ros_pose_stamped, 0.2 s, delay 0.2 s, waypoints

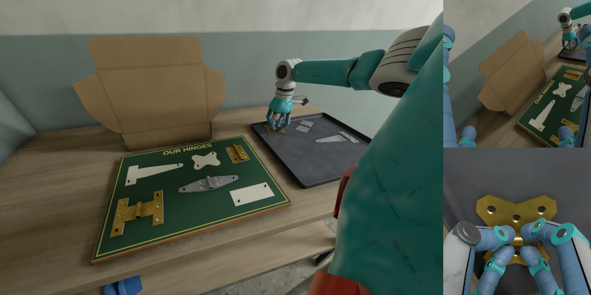R 365 -634 17, 1 0 -100, 1 100 0, 11, tips 0 -12 120, 13 0 122, 0 13 122, -13 0 122. L 378 84 460, 30 -94 -17, -86 -35 37, 126, tips 0 73 123, 73 0 123, 0 -73 123, -73 0 123. Base. Head -47 38. Camera 135 -63 361, 54 -57 -62, -73 -68 0
right_pose: {position: {x: 0.3652, y: -0.6340, z: 0.0175}, orientation: {x: 0.003, y: 1.000, z: 0.001, w: 0.003}}
right_gripper: {position: 0.0114}
right_thumb: {thumb_x: 0.0000, thumb_y: -0.0117, thumb_z: 0.1204}
right_index: {index_x: 0.0130, index_y: 0.0000, index_z: 0.1216}
right_middle: {middle_x: 0.0000, middle_y: 0.0130, middle_z: 0.1217}
right_ring: {ring_x: -0.0129, ring_y: 0.0000, ring_z: 0.1217}
left_pose: {position: {x: 0.3784, y: 0.0836, z: 0.4596}, orientation: {x: 0.692, y: -0.325, z: 0.441, w: 0.470}}
left_gripper: {position: 0.1261}
left_thumb: {thumb_x: 0.0000, thumb_y: 0.0727, thumb_z: 0.1231}
left_index: {index_x: 0.0728, index_y: 0.0000, index_z: 0.1231}
left_middle: {middle_x: 0.0000, middle_y: -0.0728, middle_z: 0.1231}
left_ring: {ring_x: -0.0728, ring_y: 0.0000, ring_z: 0.1231}
base: {forward: 0.0000, left: 0.0000, turn_left: 0.000}
head: {pan: -0.818, tilt: 0.666}

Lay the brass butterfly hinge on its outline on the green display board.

right_pose: {position: {x: 0.3652, y: -0.6340, z: 0.0275}, orientation: {x: -0.002, y: 1.000, z: -0.001, w: 0.007}}
right_gripper: {position: 0.0000}
right_thumb: {thumb_x: 0.0000, thumb_y: 0.0077, thumb_z: 0.1067}
right_index: {index_x: -0.0177, index_y: 0.0000, index_z: 0.0976}
right_middle: {middle_x: 0.0000, middle_y: -0.0176, middle_z: 0.0977}
right_ring: {ring_x: 0.0180, ring_y: 0.0000, ring_z: 0.0967}
left_pose: {position: {x: 0.3781, y: 0.0829, z: 0.4604}, orientation: {x: 0.692, y: -0.325, z: 0.441, w: 0.470}}
base: {forward: -0.0004, left: 0.0000, turn_left: 0.000}
